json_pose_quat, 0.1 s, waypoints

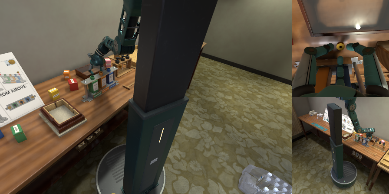R 478 33 47, 0 0 -100, -23 -97 0, 39, tips 0 -28 153, 24 14 152, -24 14 152. Base. Camera -463 367 634, 61 -51 -61, -57 -82 12
{"arm": {"position": [0.478, 0.033, 0.047], "rotation": [0.001, 0.993, -0.115, -0.002], "gripper": 0.039, "thumb": [0.000, -0.028, 0.153], "index": [0.024, 0.014, 0.152], "middle": [-0.024, 0.014, 0.152]}, "base": [0.000, 0.000, 0.000]}

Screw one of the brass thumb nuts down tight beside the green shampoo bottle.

{"arm": {"position": [0.477, 0.032, 0.045], "rotation": [0.002, 0.987, -0.162, 0.002], "gripper": 0.040, "index": [0.024, 0.014, 0.153], "middle": [-0.024, 0.014, 0.153]}}
